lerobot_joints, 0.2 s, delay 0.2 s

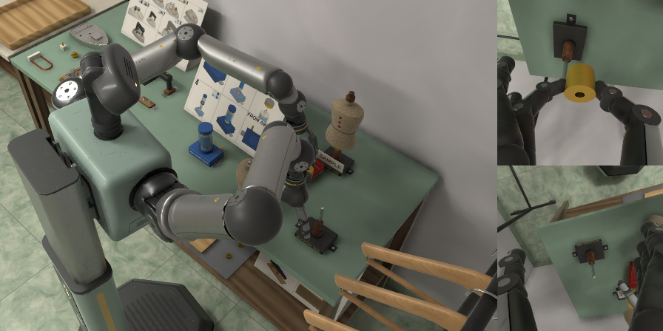R joints 3 133 14 137 -64 40 61, 347 -340 303, -1 1 -100, 0 100 1, 126, tips 0 -75 145, 23 74 147, 0 74 147, -23 74 147. L joints 112 -10 -104 70 -60 23 13, 545 -218 238, 9 -33 -94, 97 25 0, 25, tips 0 22 144, 23 -78 145, 0 -21 146, -23 -79 145. Torso joints 714. Base. Camera -262 -869 1381, 44 50 -74, 78 -63 4
{"right_j1.pos": 3.2, "right_j2.pos": 132.8, "right_j3.pos": 14.1, "right_j4.pos": 136.8, "right_j5.pos": -64.1, "right_j6.pos": 39.6, "right_j7.pos": 60.6, "right_grip.pos": 100, "right_thumb_x.pos": 0.0, "right_thumb_y.pos": -75.3, "right_thumb_z.pos": 145.1, "right_index_x.pos": 23.0, "right_index_y.pos": 73.7, "right_index_z.pos": 146.7, "right_middle_x.pos": 0.0, "right_middle_y.pos": 73.7, "right_middle_z.pos": 146.7, "right_ring_x.pos": -23.0, "right_ring_y.pos": 73.6, "right_ring_z.pos": 146.7, "left_j1.pos": 112.0, "left_j2.pos": -9.8, "left_j3.pos": -103.5, "left_j4.pos": 70.1, "left_j5.pos": -59.6, "left_j6.pos": 22.9, "left_j7.pos": 13.1, "left_grip.pos": 20, "left_thumb_x.pos": 0.0, "left_thumb_y.pos": 22.5, "left_thumb_z.pos": 143.8, "left_index_x.pos": 23.0, "left_index_y.pos": -78.0, "left_index_z.pos": 144.9, "left_middle_x.pos": 0.0, "left_middle_y.pos": -20.7, "left_middle_z.pos": 145.7, "left_ring_x.pos": -23.0, "left_ring_y.pos": -79.4, "left_ring_z.pos": 144.7, "t1.pos": 714.0, "forward.pos": 0.0, "left.pos": 0.0, "turn_left.pos": 0.0}

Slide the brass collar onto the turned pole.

{"right_j1.pos": 3.7, "right_j2.pos": 132.7, "right_j3.pos": 14.2, "right_j4.pos": 137.2, "right_j5.pos": -64.2, "right_j6.pos": 39.7, "right_j7.pos": 60.9, "right_grip.pos": 100, "right_thumb_x.pos": 0.0, "right_thumb_y.pos": -75.3, "right_thumb_z.pos": 145.1, "right_index_x.pos": 23.0, "right_index_y.pos": 73.6, "right_index_z.pos": 146.8, "right_middle_x.pos": 0.0, "right_middle_y.pos": 73.6, "right_middle_z.pos": 146.8, "right_ring_x.pos": -23.0, "right_ring_y.pos": 73.6, "right_ring_z.pos": 146.8, "left_j1.pos": 112.2, "left_j2.pos": -9.5, "left_j3.pos": -103.3, "left_j4.pos": 70.9, "left_j5.pos": -59.7, "left_j6.pos": 22.6, "left_j7.pos": 13.4, "left_grip.pos": 9, "left_thumb_x.pos": 0.0, "left_thumb_y.pos": -3.0, "left_thumb_z.pos": 132.3, "left_index_x.pos": 23.0, "left_index_y.pos": -78.4, "left_index_z.pos": 144.8, "left_middle_x.pos": 0.0, "left_middle_y.pos": 17.5, "left_middle_z.pos": 124.9, "left_ring_x.pos": -23.0, "left_ring_y.pos": -79.9, "left_ring_z.pos": 144.6, "t1.pos": 714.1, "forward.pos": 41.7, "left.pos": 5.0, "turn_left.pos": -9.6}
